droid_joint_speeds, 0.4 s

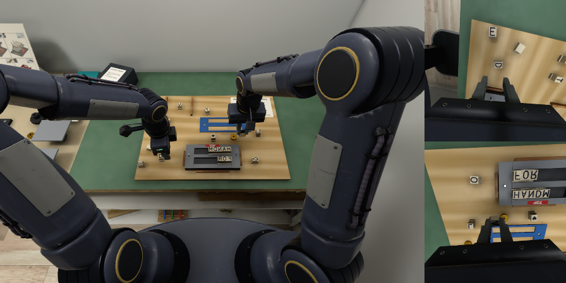R joints -31 40 -20 99 -9 48 17, 466 -106 899, 0 0 -100, -6 100 0, 17. L joints 1 28 16 118 -38 47 -41, 388 152 891, 0 -1 -100, 99 12 0, 33. Torso joints 497. Base. Head 0 58. Camera 42 1 1497, 54 0 -84, 0 -100 0

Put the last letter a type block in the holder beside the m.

[-0.01, 0.06, 0.51, 0.03, -0.32, 0.02, -1.09, 1.00, 0.09, 0.03, -0.08, 0.03, -0.07, -0.10, -0.05, 0.70, 0.000, 0.000, 0.000, 0.000, 0.00, 0.00]
